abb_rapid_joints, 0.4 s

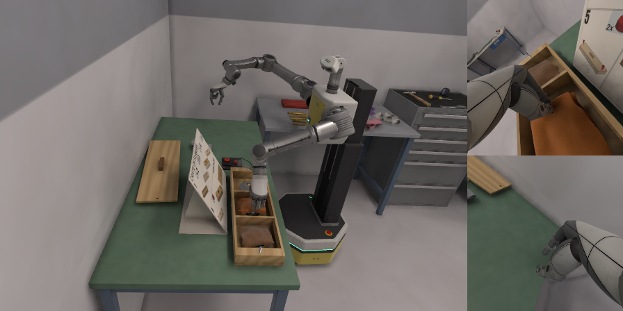R joints 90 76 -82 90 -98 58 -141, 695 -310 163, 0 0 -100, 100 0 0, 13, tips 15 30 134, 16 72 136, 7 47 80, -11 44 72. L joints 100 86 -121 78 -103 70 -78, 580 642 57, 0 0 -100, -6 -100 0, 0, tips 16 -39 135, 18 -54 135, 7 -49 68, -12 -47 60. Torso joints 609. Base. Camera 814 1566 866, -12 -85 -51, -99 10 7
T_ROB_R: MoveAbsJ [90.1,75.7,-82.3,89.8,-97.6,58.2,-140.9], vmax, fine, tool0;
T_ROB_R: g_MoveTo 13.3;
T_ROB_R: Set_thumb [15.2,30.0,134.1];
T_ROB_R: Set_index [16.3,72.1,135.6];
T_ROB_R: Set_middle [7.1,46.9,80.4];
T_ROB_R: Set_ring [-10.6,43.5,71.6];
T_ROB_L: MoveAbsJ [99.6,85.7,-121.3,78.4,-102.7,70.3,-78.3], vmax, fine, tool0;
T_ROB_L: g_MoveTo 0.0;
T_ROB_L: Set_thumb [16.5,-38.5,135.1];
T_ROB_L: Set_index [18.2,-53.8,135.2];
T_ROB_L: Set_middle [7.1,-48.8,67.5];
T_ROB_L: Set_ring [-11.5,-47.0,60.0];
Set_torso [608.5];
Set_base [0.0,0.0,0.0];

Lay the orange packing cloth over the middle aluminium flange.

T_ROB_R: g_MoveTo 13.1;
T_ROB_R: Set_thumb [15.1,29.4,133.9];
T_ROB_R: Set_index [16.2,72.2,135.6];
T_ROB_R: Set_middle [7.0,47.0,80.6];
T_ROB_R: Set_ring [-10.6,43.9,71.7];
T_ROB_L: MoveAbsJ [98.9,85.5,-121.3,77.7,-102.8,69.5,-78.5], vmax, fine, tool0;
T_ROB_L: Set_thumb [20.5,-72.5,120.1];
T_ROB_L: Set_index [24.2,-22.8,118.2];
T_ROB_L: Set_middle [7.1,-48.0,68.1];
T_ROB_L: Set_ring [-11.6,-47.1,60.0];
Set_base [0.0,-0.1,0.0];
